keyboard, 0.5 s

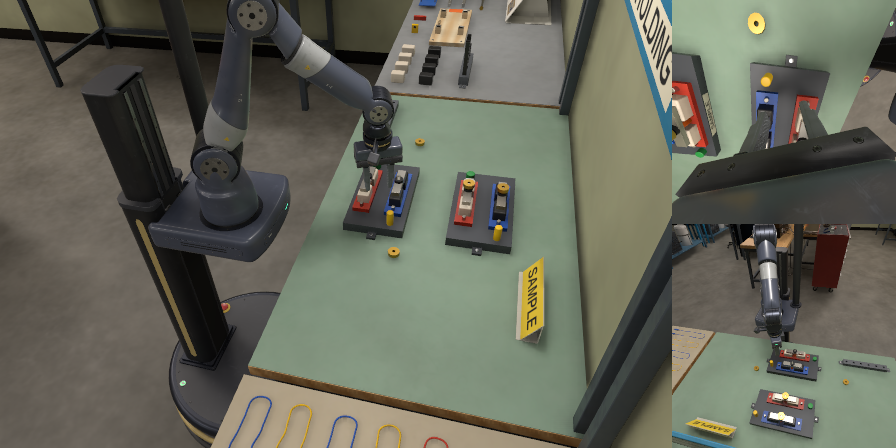R 58 840 1063, 1 100 1, -99 1 -13, 45. Base. Camera 1816, -4 67 74, 100 6 0

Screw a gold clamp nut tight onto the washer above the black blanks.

> d23 f42 s97 q23
